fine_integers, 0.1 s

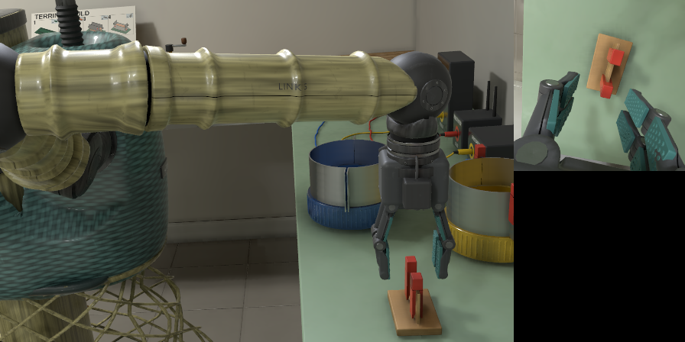R 641 -514 107, 0 0 -100, 100 -4 0, 60. Camera 516 -1275 537, -9 93 -36, 100 6 -8
64058,-51437,10734,22606,21810,-91,5962

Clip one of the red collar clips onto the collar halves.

64389,-51000,9976,22417,22013,-84,3363
